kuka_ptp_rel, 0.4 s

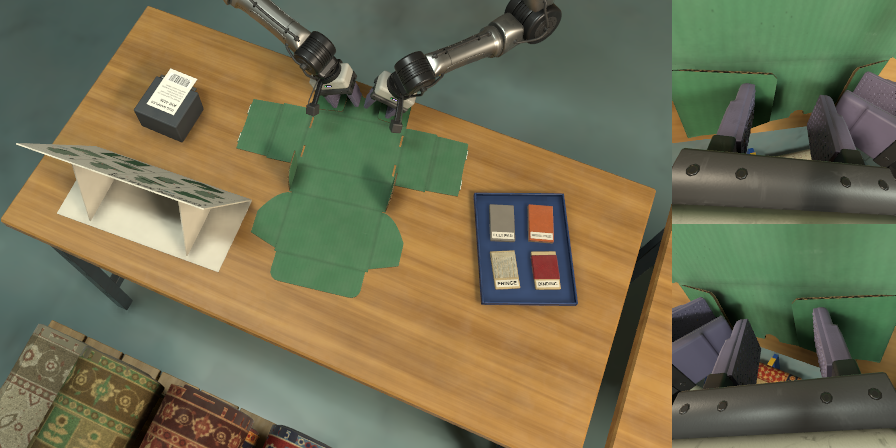R joints 43 32 -95 103 55 -50 62, 328 -41 38, -8 41 -91, 18 -89 -42, 50. L joints -7 12 -32 109 24 -79 46, 309 43 38, 8 -41 -91, 19 -89 42, 50. Torso joints 499. Base. Camera 1174 362 1449, -35 -18 -92, -44 90 -1

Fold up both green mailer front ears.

R: PTP_REL {A1 0.49, A2 0.43, A3 0.09, A4 1.21, A5 -0.26, A6 -1.30, A7 0.84}
R: GRIP(50.0)
L: PTP_REL {A1 0.09, A2 0.16, A3 -0.05, A4 1.21, A5 -0.48, A6 -1.55, A7 0.65}
L: GRIP(49.8)
